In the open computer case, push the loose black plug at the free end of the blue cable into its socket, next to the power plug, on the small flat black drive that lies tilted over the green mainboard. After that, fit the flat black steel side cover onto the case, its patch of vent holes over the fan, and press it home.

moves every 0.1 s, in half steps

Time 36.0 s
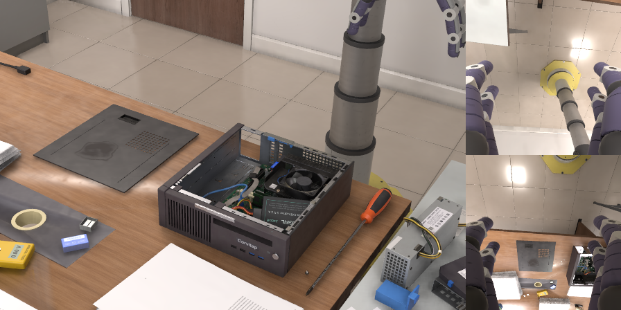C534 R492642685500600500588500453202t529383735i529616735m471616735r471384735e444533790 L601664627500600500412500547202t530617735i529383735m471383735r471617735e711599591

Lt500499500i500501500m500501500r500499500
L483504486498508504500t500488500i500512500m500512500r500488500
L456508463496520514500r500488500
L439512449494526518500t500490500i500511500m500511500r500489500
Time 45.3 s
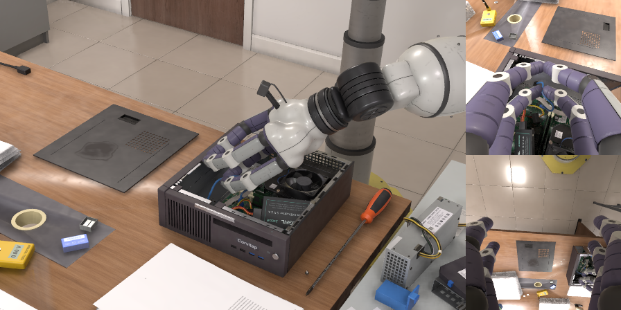C534 R492642686500600500588500453202t529383735i529616735m471616735r471384735e444533790 L497706550424563518524501597000t529510735i529490736m471489736r471509735e666651589

L507484489501468502500
L505490493501468502500
L503494495498466501500
L502500496500466500500e528460493
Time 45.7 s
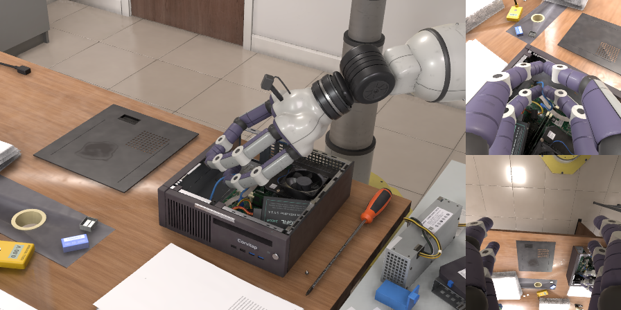C534 R492642685500600500588500453202t529383735i529616735m471616735r471384735e444533790 L498703547422562496495501600000t529510735i529490736m471489736r471509735e675645587

L503500497500466500500e519470495
L502500499500466500500
L502502499500464500500
L501500494500464500500
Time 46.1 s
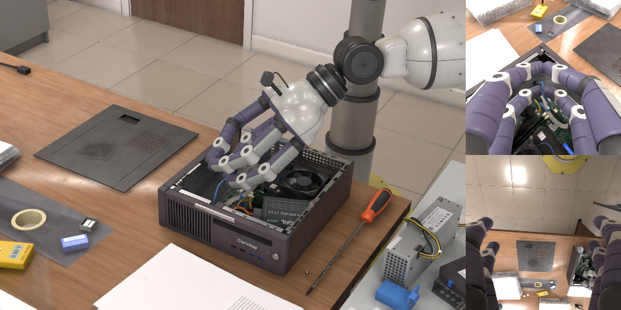C534 R492642685500600500588500453202t529383735i529616735m471616735r471384735e444533790 L499703545425562475469500595000t529510735i529490736m471489736r471509735e678641586

L501500494500464500500
L501500494500462500500
L499500496499462498500
L499500496499462498500
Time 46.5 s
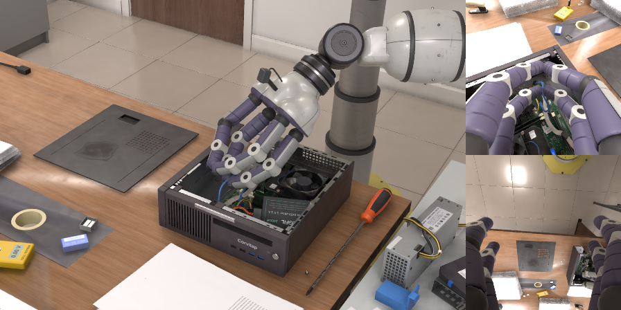C534 R492642685500600500588500453202t529383735i529616735m471616735r471384735e444533790 L499703543435562456444500583000t529510735i529490736m471489736r471509735e673646587

L499502493499462498500
L499502493499462498500
L501500494499462498500
L501502494499462498500
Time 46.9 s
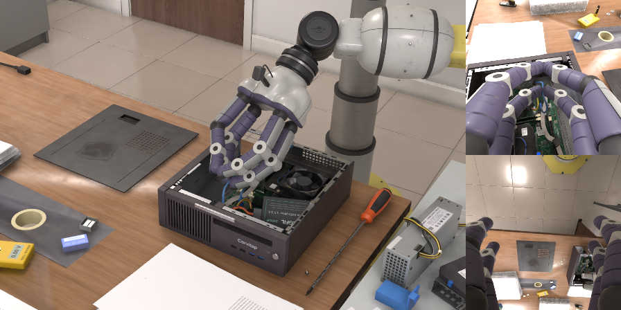C534 R492642685500600500588500453202t529383735i529616735m471616735r471384735e444533790 L500703541449562440424499565000t529510735i529490736m471489736r471509735e663651589

L501502494499462498500
L499502496499462498500
L499502496500462497500
L500502497500460497500e418494517
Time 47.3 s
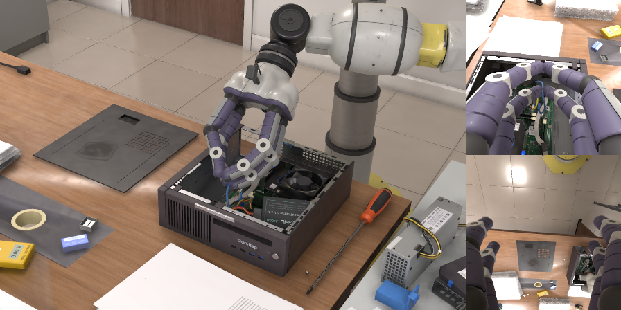C534 R492642685500600500588500453202t529383735i529616735m471616735r471384735e444533790 L501703540466562429409499542000t529510735i529490736m471489736r471509735e649654592

L501500494497460497500e416476515
L501502494499462496500e415464516
L501502494500462497500e414462519
L500500497500470497500e432470518
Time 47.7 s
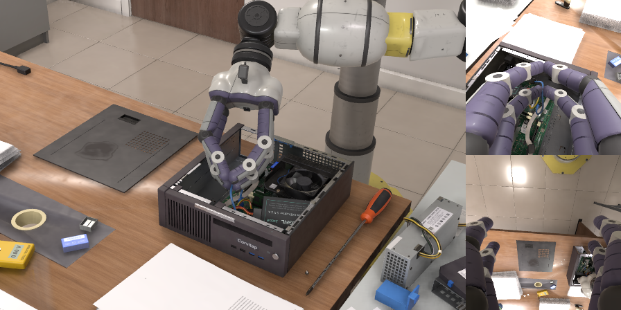C534 R492642686500600500588500453202t529383735i529616735m471616735r471384735e444533790 L502703538486561422401499516000t529510735i529490736m471489736r471509735e632647595

L501500502500484497500
L503500500
hold
hold
